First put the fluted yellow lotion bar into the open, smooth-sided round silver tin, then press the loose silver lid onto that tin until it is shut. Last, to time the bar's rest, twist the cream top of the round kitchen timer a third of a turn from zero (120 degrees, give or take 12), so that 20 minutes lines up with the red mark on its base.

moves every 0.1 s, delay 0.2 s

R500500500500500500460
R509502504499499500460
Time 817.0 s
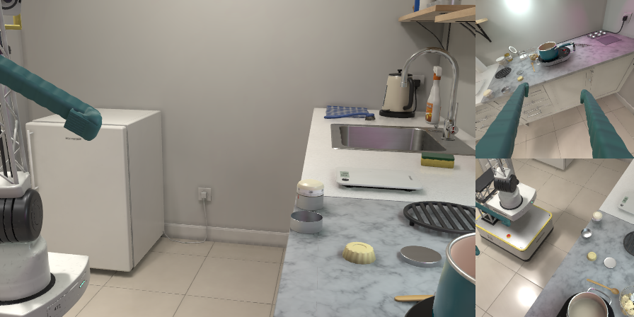C514 R441540394575564482454530417190e346445537

R522505510498498500460
R536508516498498500500
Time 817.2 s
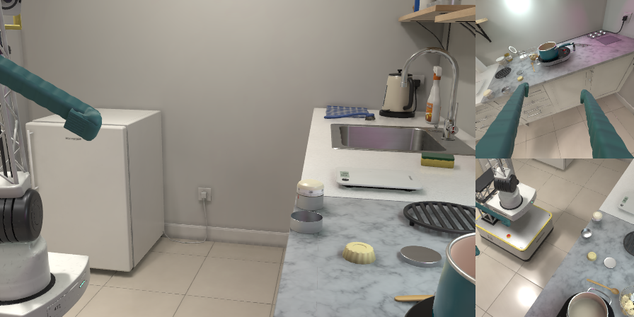C514 R442541394575564482454530416190e346445538

R544510519497497500500
R549511521496496500460
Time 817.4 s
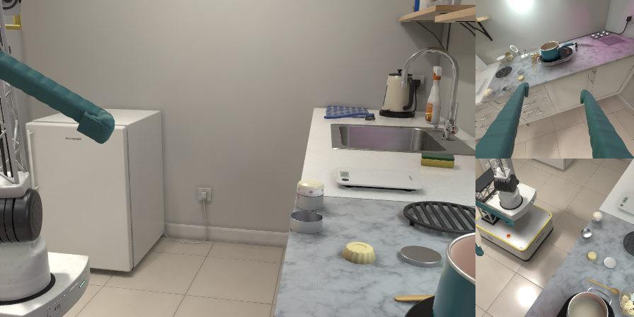C514 R449542397575564482456528415186e347445539

R550512521496496500460
R551511522496496500460
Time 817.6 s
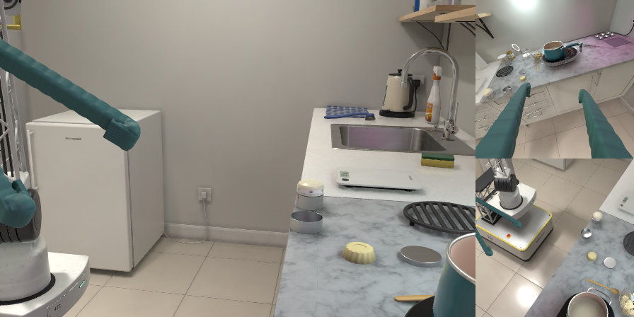C514 R459545402575564483458526413169e348445541

R551512522496496500460
R550512522497496499460
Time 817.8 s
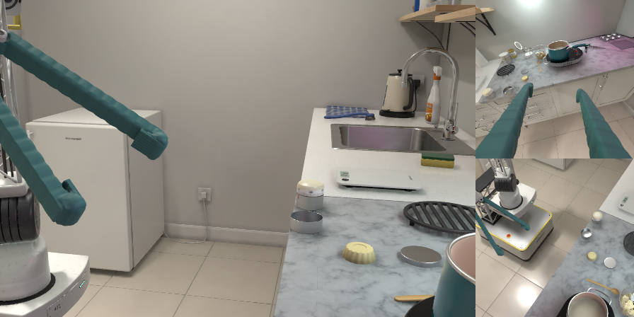C514 R470547406574564483460522411151e350445541

R550512522497496499460
R551512522496496499460
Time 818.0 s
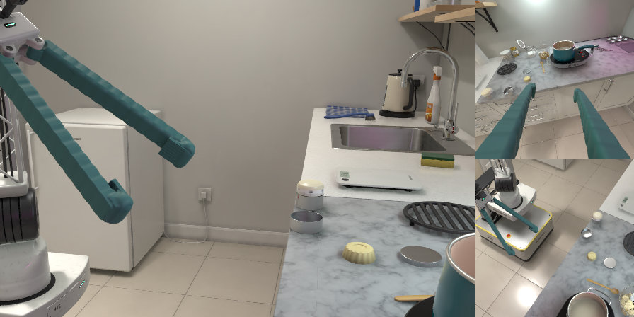C514 R481550411575564483462520410133e351445541

R551512522496495499460
R551512521497495499468
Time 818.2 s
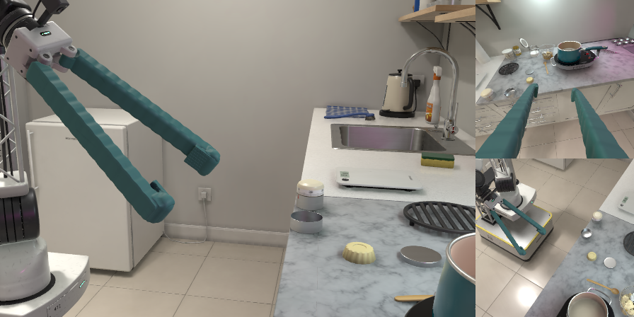C514 R492552416575564483464517408115e354445541

R551512521497496499500
R551512522496496499500
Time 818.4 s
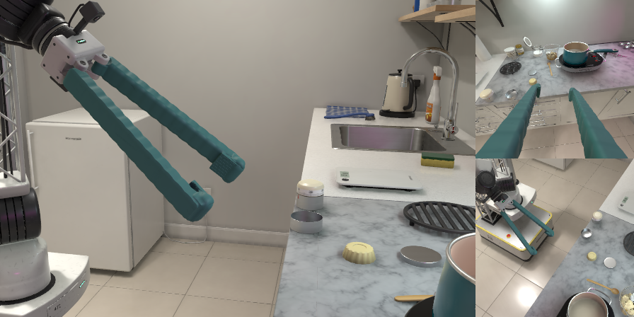C514 R502555420575564484467515407097e357446539

R551512522496495499500
R550513522497495499500
